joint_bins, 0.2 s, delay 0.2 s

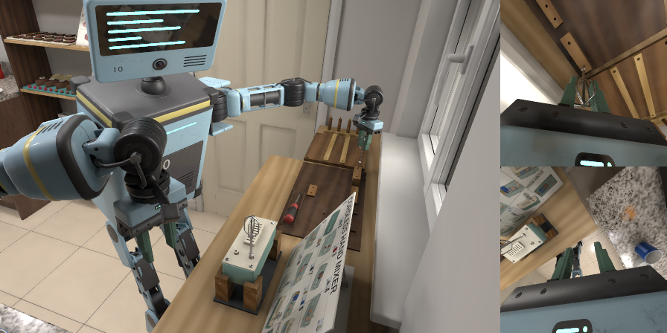R joints 137 51 -102 97 112 -100 46, 462 -293 323, 1 1 -100, 0 -100 -1, 39. L joints 109 73 -92 49 -91 92 -137, 426 712 153, -1 0 -100, -92 40 1, 24. Torso joints 484. Base. Camera 880 -534 760, -56 66 -50, 75 66 2

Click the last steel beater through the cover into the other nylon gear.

128 128 128 128 128 128 128 91 133 136 132 159 127 137 151 0 128 128 128 128
